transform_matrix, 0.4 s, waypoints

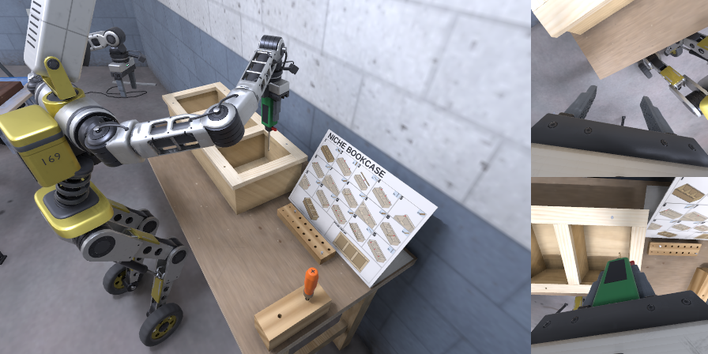R 502 -356 326, 0 0 -100, -1 -100 0, 42. L 334 300 254, -5 -1 -100, -82 -57 5, 78. Base. Camera -134 -927 810, 55 51 -66, 68 -73 1
right matrix: 1.000 -0.005 0.000 0.502 -0.005 -1.000 0.004 -0.356 -0.001 -0.004 -1.000 0.326; gripper: 0.042
left matrix: 0.570 -0.820 -0.052 0.334 -0.822 -0.570 -0.008 0.300 -0.023 0.048 -0.999 0.254; gripper: 0.078
base: 0.000 0.000 0.000

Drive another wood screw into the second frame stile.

right matrix: 1.000 -0.005 0.000 0.495 -0.005 -1.000 0.004 -0.381 0.000 -0.004 -1.000 0.325; gripper: 0.032
left matrix: 0.570 -0.820 -0.052 0.334 -0.821 -0.570 -0.008 0.300 -0.023 0.048 -0.999 0.254
